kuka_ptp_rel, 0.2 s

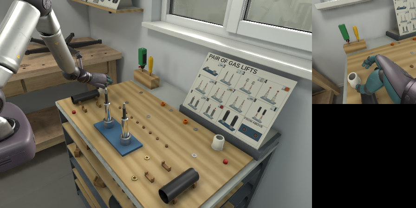R joints -32 49 6 104 41 -37 35, 580 331 99, 39 61 -69, 85 -53 1, 60, tips 15 9 124, 24 84 125, 6 84 125, -10 40 66, -21 39 60. Torso joints 718. Base. Camera 101 -680 629, 57 64 -52, 77 -64 5

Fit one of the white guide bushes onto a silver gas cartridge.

PTP_REL {A1 0.00, A2 0.25, A3 -0.15, A4 -0.90, A5 0.28, A6 1.31, A7 -0.81}
GRIP(60.1)
